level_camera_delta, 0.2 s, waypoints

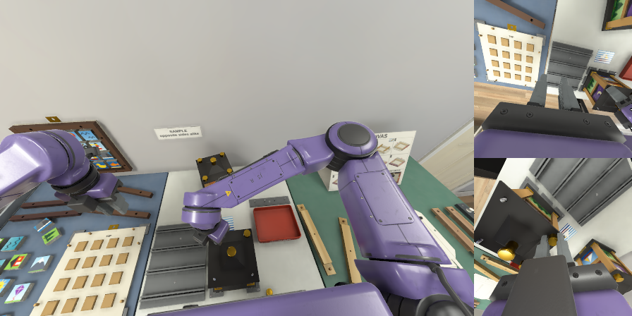R -72 522 150, 0 100 1, -87 0 50, 19. L -322 403 185, 0 100 0, 99 0 12, 26. Base. Camera 705, 0 74 67, 100 0 0

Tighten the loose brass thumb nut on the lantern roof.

R500500499500494500482 L500500499
